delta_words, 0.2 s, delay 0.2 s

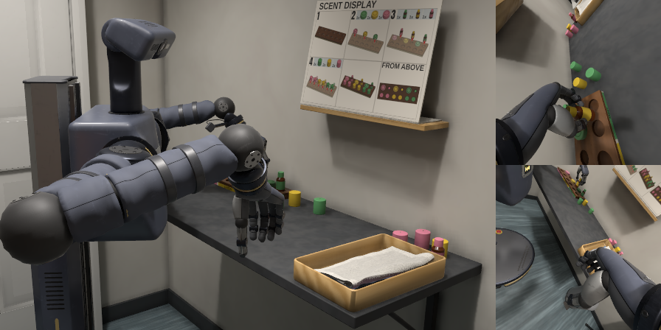R 9 369 930, 0 100 0, 32 0 95, 62, tips 15 9 125, 21 85 125, 4 85 126, -13 86 122, -27 88 109. L 29 440 1756, 15 97 19, -80 0 60, 23, tips 15 -30 124, 24 -67 125, 6 -68 125, -10 -43 56, -22 -42 51. Base. Camera 1342, 0 24 97, 100 -1 0

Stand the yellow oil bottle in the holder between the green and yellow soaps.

R right 0 tipaway 0 open 1t500500500i500500500m500500500r500500500l500500500 L left 13 down 4 away 48 cw 2 close 15t500489497i499505499m500507498r500500500l501501501 B500500500
